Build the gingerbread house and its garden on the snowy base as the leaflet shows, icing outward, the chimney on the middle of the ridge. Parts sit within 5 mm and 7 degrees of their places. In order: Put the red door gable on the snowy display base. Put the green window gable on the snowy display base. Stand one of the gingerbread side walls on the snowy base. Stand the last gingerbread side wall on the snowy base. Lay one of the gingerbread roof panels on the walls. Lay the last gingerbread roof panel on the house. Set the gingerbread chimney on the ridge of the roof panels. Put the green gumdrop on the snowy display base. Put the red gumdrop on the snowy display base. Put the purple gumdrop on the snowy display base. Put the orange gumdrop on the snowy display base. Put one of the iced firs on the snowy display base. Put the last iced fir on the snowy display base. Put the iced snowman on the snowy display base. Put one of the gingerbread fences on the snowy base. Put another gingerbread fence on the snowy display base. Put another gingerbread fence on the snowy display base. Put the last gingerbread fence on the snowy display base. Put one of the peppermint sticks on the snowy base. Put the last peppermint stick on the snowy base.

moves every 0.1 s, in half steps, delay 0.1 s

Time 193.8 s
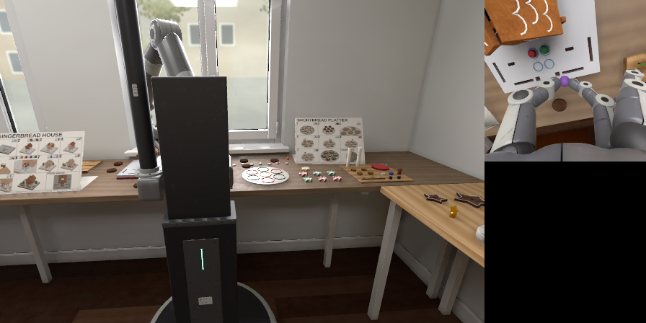C519 R376599557502599511598500481012t500480677i530612667m500516679r470611667e426462500

R473536521502490500500e473526527
R488536531e480526530
R497532530e487524527
R500524520e492516519
R501514510e495508511
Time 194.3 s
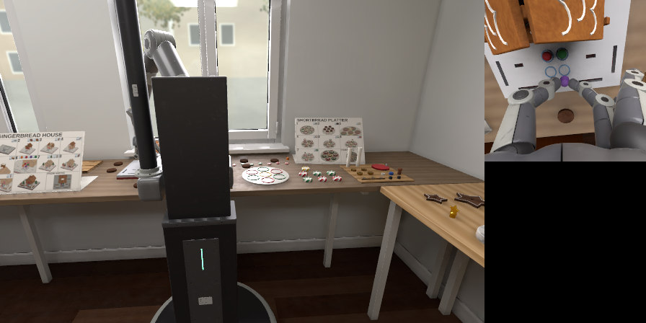C519 R369610562502599513600500490012t500480677i530612667m500516679r470611667e419470507

Re498502504
R502500500502500500500
hold
R500500500
hold
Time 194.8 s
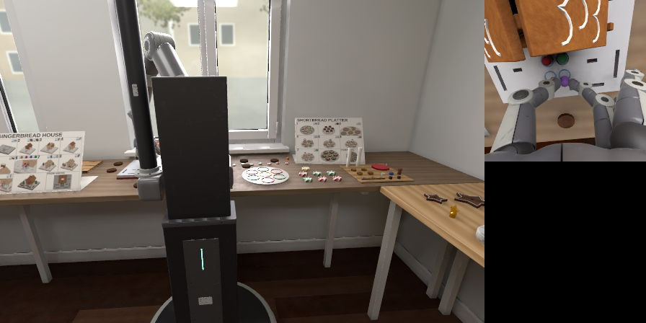C519 R369611563501599514600500490012t500480677i530612667m500516679r470611667e418470508

hold
R502504502
R501508506
R501512508
R501514506
R500510502
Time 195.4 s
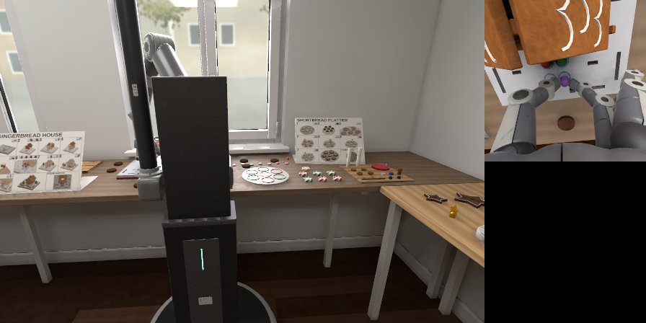C519 R369613564501599514600500490012t500480677i530612667m500516679r470611667e417472509

R500506500
hold
R500502498
hold
R500500496
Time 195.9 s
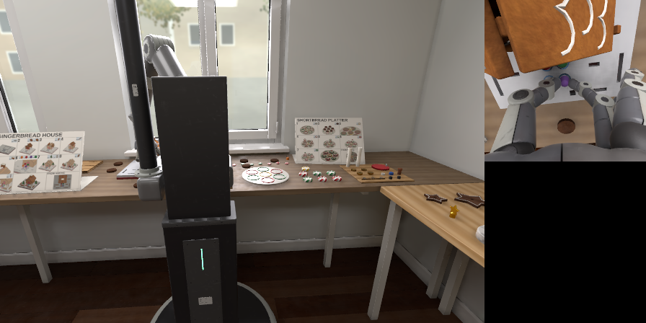C519 R369614564501599514600500490012t500480677i530612667m500516679r470611667e416472509

hold
R500502498
R500502500498498500500
hold
hold
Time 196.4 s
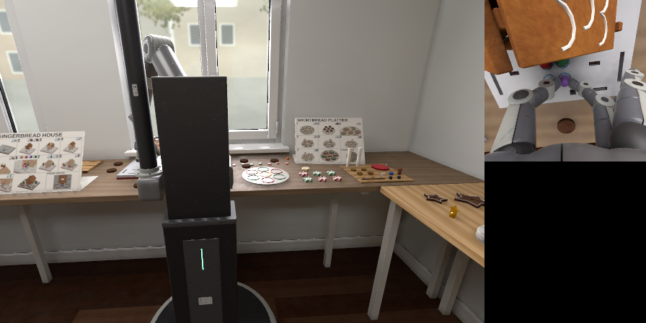C519 R369614564501599514600500491012t500480677i530612667m500516679r470611667e417473510

Rt500503499i500504497m500496499
Rt500501500i500501499m500498500
Rt500499500i500501500m500501500
Rt500498500m500502500
Rt500496500i500501499m500503499
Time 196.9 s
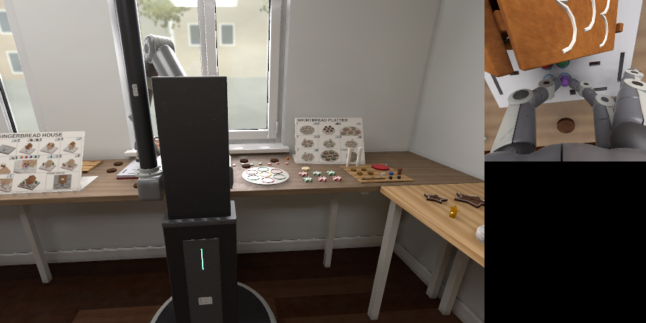C519 R369614564501599513600500491014t500480677i530611668m500517679r470611667e417473510

Rt500496500i500499501m500503500
Rt500496500i500497502m500503500
Rt500496500i500499501
Ri500501499
Ri500504498m500501500r500502499
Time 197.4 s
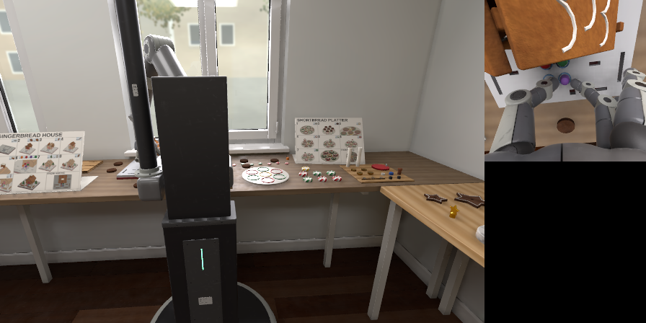C519 R369615563501599513600500491021t500476676i530610669m500520679r470611667e417473510

Rt500502500i500508494m500500499r500507495
Ri500507494r500509493
Rt500503499i500509493r500509493
R500498500i500505496r500506494
R500496500i500505496r500504497
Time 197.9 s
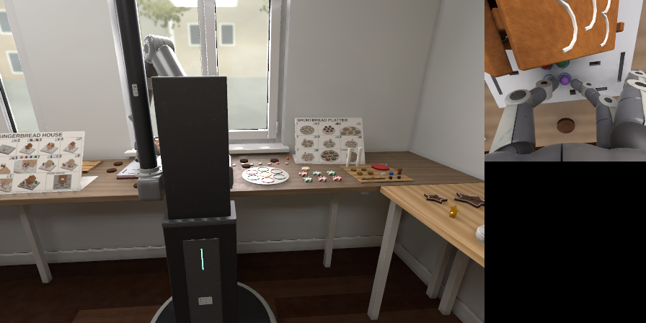C519 R369615564501599513600500491021t500476676i530617663m500521678r470621660e417473510

R500490498t500501500i500505496
R500480496i500504496r500502499
R501472494m500499500
R502462486i500504496
R503456476r500501499
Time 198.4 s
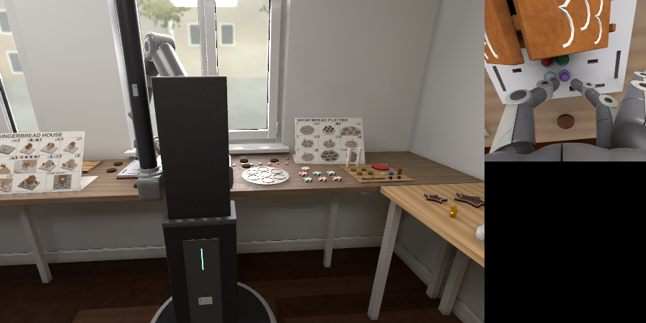C519 R369611563501599513600500491020t500478676i530621660m500521678r470624657e418470508

R509452473502504500500
R521452478502508498500t500497500m500503500
R540456501504512498500
R557460527506516499500
R574466543504518498500
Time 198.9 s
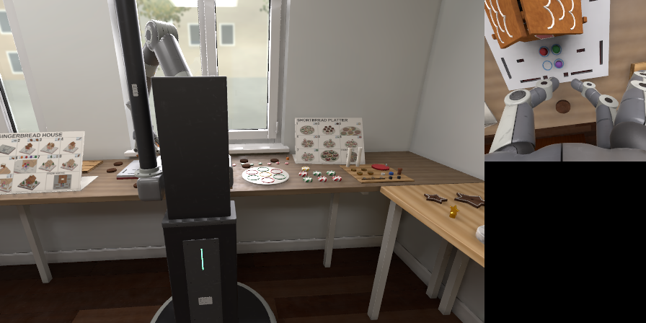C519 R374598558502599516599500485023t500476676i530621660m500522678r470623658e425462498

R585472552504520496500
R589478552506518497500
R591482553506516497500e536490502
R593484551506516497500
R593486551504516498500
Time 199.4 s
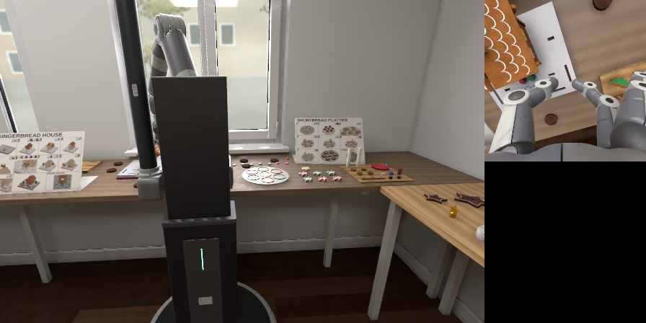C519 R399590573507598521594500467025t500475676i530621660m500523678r470623658e436457497

R593490547504514498500
R595492545506514497500
R597492545504514496500
R598492543504512496500
R598494543504512496500
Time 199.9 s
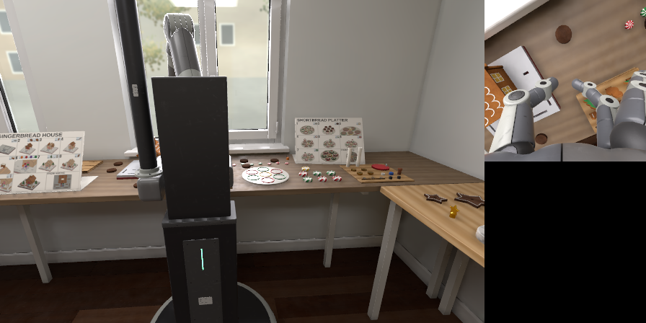C519 R426587587512596523589500455025t500475676i530621660m500523678r470623658e443457499

R598496541504514496500
R598498539504512496500
R598500538504512496500
R599500536504512498500
R599500536504512498500
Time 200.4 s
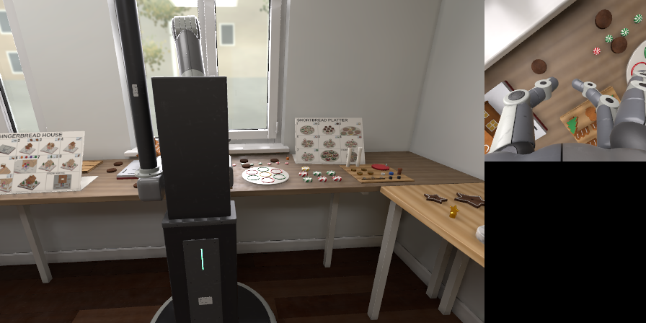C519 R454587598517595525583500444025t500475676i530621660m500523678r470623658e449458505

R601500534504512496500
R601502534504512496500e529512528
R599504532504512496500e531514530
R603504532504512496500e529516529
R601504530504512496500e529518531
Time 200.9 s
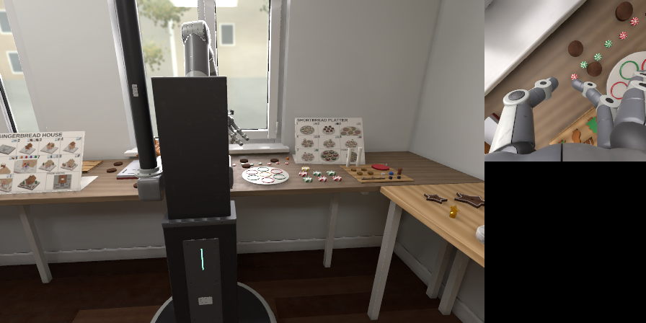C519 R479587607522594526577500436025t500475676i530621660m500523678r470623658e455461511

R601508528504512496500e529520531
R601508528504512496500e531522532
R601510528504512496500e533524532
R602512526505512494500e534528534
R602512524505512494500
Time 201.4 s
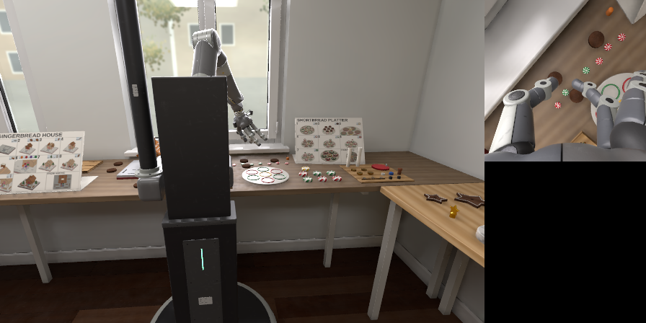C519 R511590616528592526568500427025t500475676i530621660m500523678r470623658e466469523

R602514522504514496500
R602516522504514496500
R602520522505514494500
R600522520505514494500
R599526517505514494500
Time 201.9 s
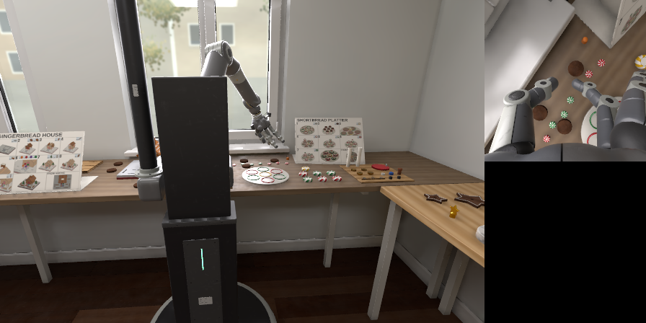C519 R537594622534591525559500419025t500475676i530621660m500523678r470623658e475478531

R599530517505516494500
R595538517503518492500e538560535
R589544516503518492500e536566534
R571550512505516494500
R547552507505512494500
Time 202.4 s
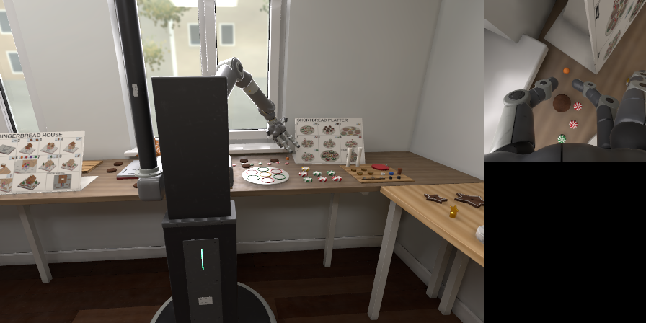C519 R566605627543588520544499410025t500475676i530621660m500523678r470623658e488498543

R526542505
R508528503502502498500
R500512500
R498502500500500498500
hold
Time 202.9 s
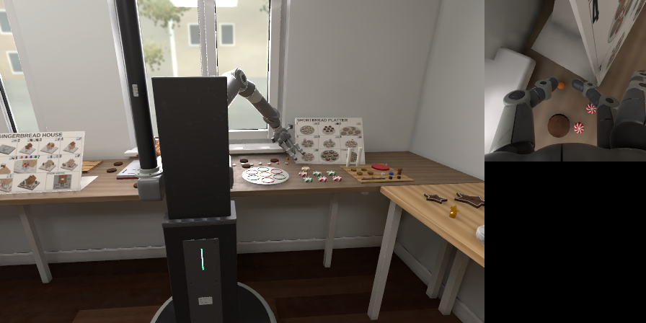C519 R571613628546587520540500408025t500475676i530621660m500523678r470623658e489503545

hold
R498506502
R496512504
R491518505
R491524505
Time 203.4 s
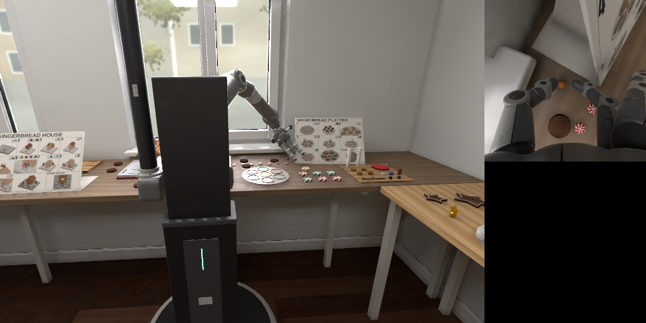C519 R571615628546587520540500408025t500475676i530621660m500523678r470623658e488505546

R496526504
R498526502
R498520500
R498512500
R500506500
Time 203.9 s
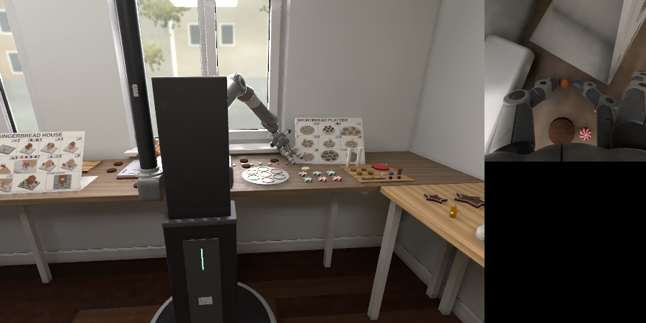C519 R570621629546587520540500408025t500475676i530621660m500523678r470623658e488509548

R500504500
hold
Rt500503501i500503497m500496500
Rt500504501m500495500
Rt500504500m500495500
Rt500506500i500504496m500495500
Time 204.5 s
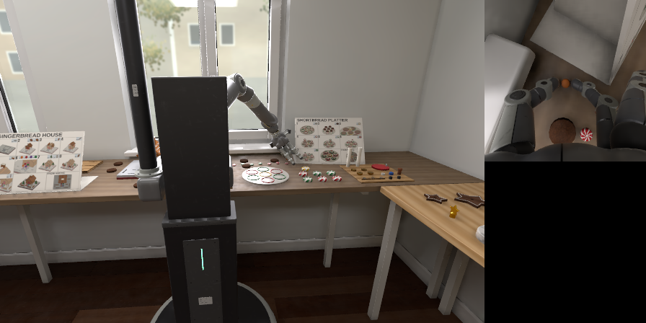C519 R569621629546586520540500408019t500477676i530620661m500519678r470623658e488509548

Rt500506500m500495500
Rt500506500m500495500
Rt500502499i500504496m500497499r500501499
Rt500503498i500502498m500495497r500498501
Rt500505498i500499500m500493497r500497503
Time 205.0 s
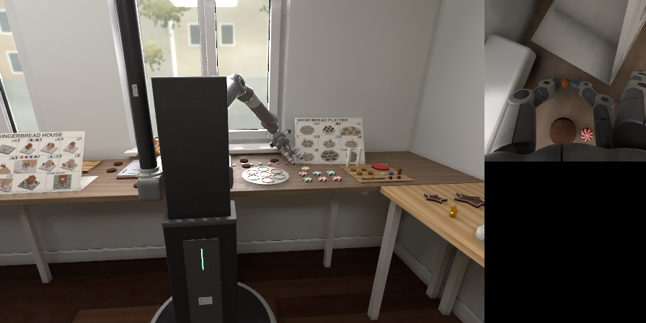C519 R569621629546586520540500408012t500480676i530619662m500515678r470621660e488509548

Ri500499500m500494498r500497503
Rr500499501
Ri500502498r500498501
hold
hold
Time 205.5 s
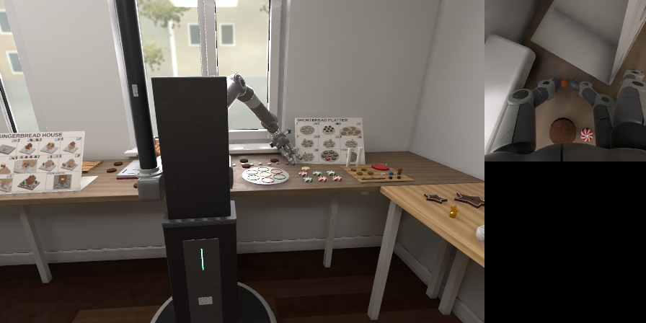C519 R569621629546586520540500408012t500480676i530612667m500515678r470617664e488509548

R500500496i500505496r500495503
R500494496
R498478498
R492460499498498500500
R477448493496492502500r500498501
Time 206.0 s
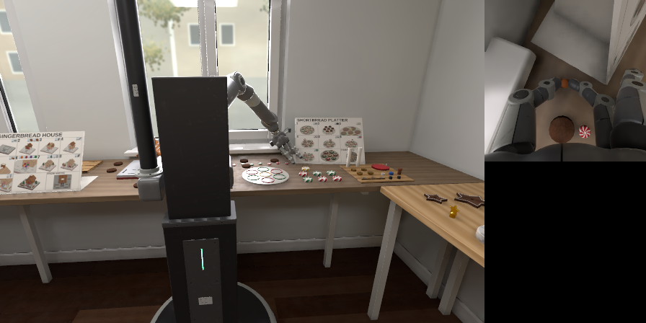C519 R569618629546587520540500408011t500481676i530612668m500515678r470612667e487507547

R459440489496488504500
R439436485494484503500
R426440479492482503500
R416448478492482503500e468432460
R410454478493484505500
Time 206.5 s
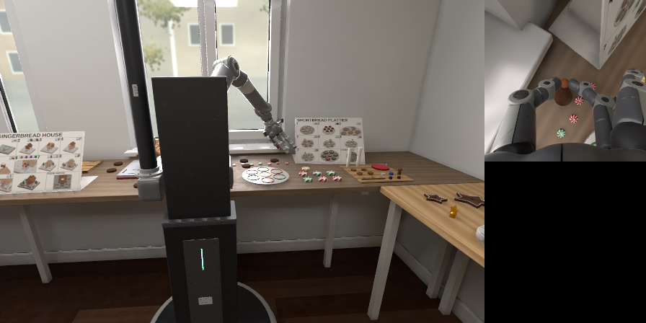C519 R554602625541589522553496415011t500481676i530612667m500515678r470610668e481490540

R408458475493484505500
R406462475492484503500
R404466475494486503500
R404468475494486503500
R404470475494486503500
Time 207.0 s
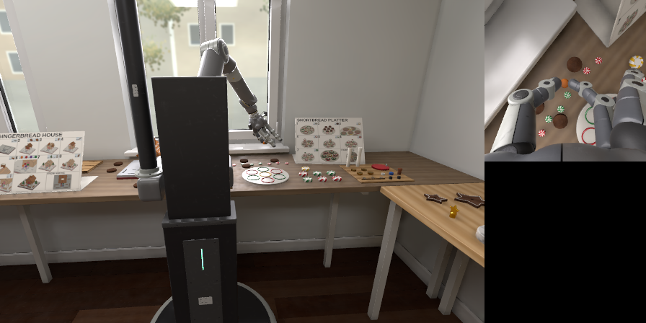C519 R525590617535591523566494425011t500481676i530612667m500515678r470610668e468472526

R404472475494486503500
R402474473494486503500
R402474473496486504500e475466457
R402474473496486504500e479470457
R402476473496486504500e477474459
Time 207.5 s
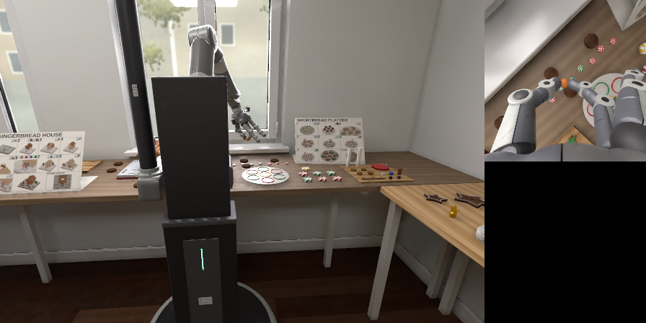C519 R498582609529593524576493435011t500481676i530612667m500515678r470610668e459462514

R403478471496486502500e477478459
R403480471496486502500
R405480471496486504500
R405480469496486504500
R403480469496486504500
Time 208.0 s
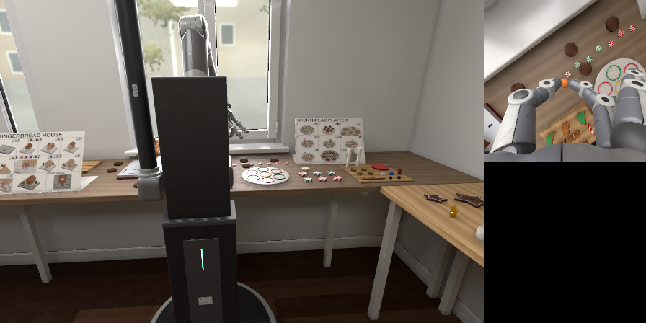C519 R471576601524594525584492447011t500481676i530612667m500515678r470610668e453456502

R403482469496486502500
R405484469496486502500
R405484467496484504500
R403484465496484504500
R405484465498484502500
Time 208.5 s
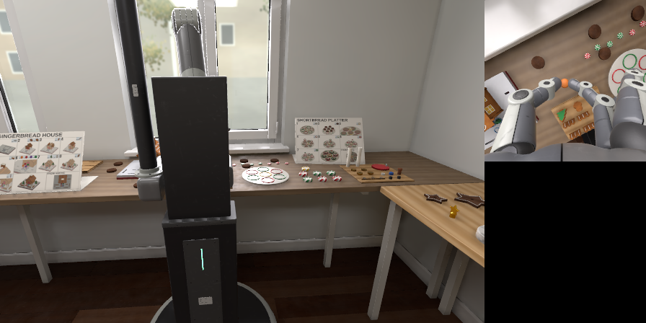C519 R444571592519595525591492460011t500481676i530612667m500515678r470610668e449453493

R403486465498484504500
R406486463498484504500
R406486463498482502500
R406486463498482502500
R406490459498482504500
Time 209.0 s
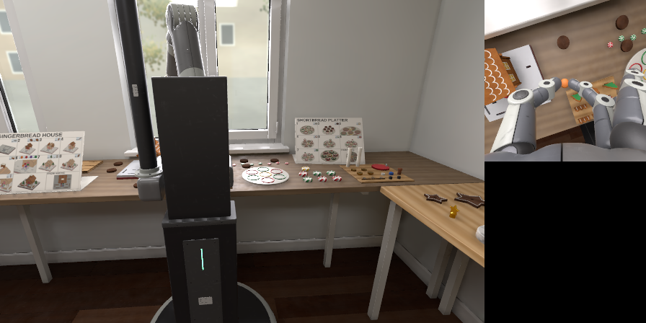C519 R417567581513596526597493476011t500481676i530612667m500515678r470610668e447452487

R408490459498480504500
R408490457498480504500
R407490455498478504500
R409492453500478504500
R411494451500478504500
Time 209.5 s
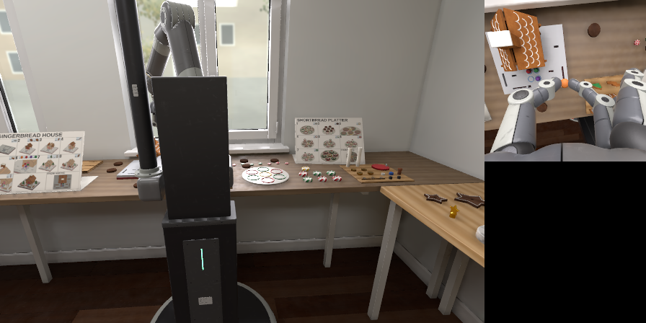C519 R393565570506596527600496493011t500481676i530612667m500515678r470610668e444451484

R411496449500474504500
R413498448500472504500
R416500444502470504500
R420502440502470504500
R428504439502468504500
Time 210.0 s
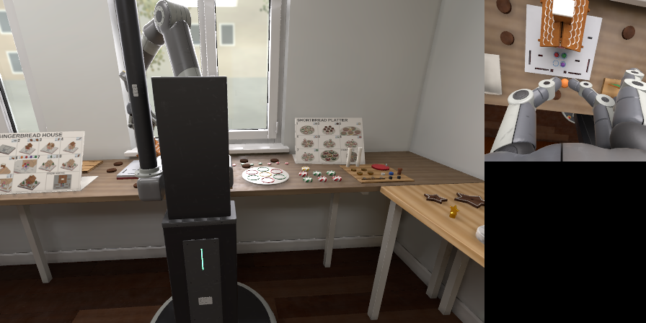C519 R369564555496596528598498519011t500481676i530612667m500515678r470610668e440452482

R440506447504470504500
R458506459504478502500
R475504473502484502500
R487502486
R498500498
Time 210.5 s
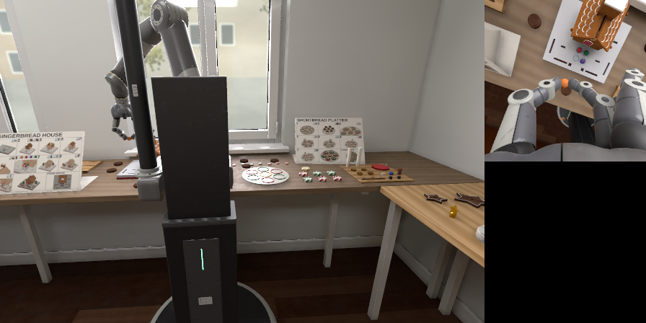C519 R356566543488595529592500540011t500481676i530612667m500515678r470610668e439452480

hold
hold
B500500499
B504500492
B512500479
B520499465
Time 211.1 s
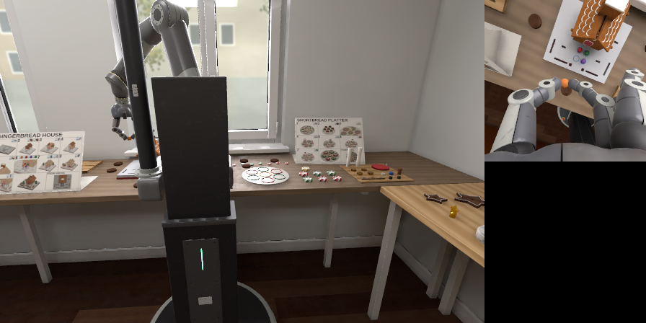C519 R357565544488595529592500539011t500481676i530612667m500515678r470610668e439452481

R503502506 B526499452
R504500504 B532498443
B536498435
B538498432
B539498430
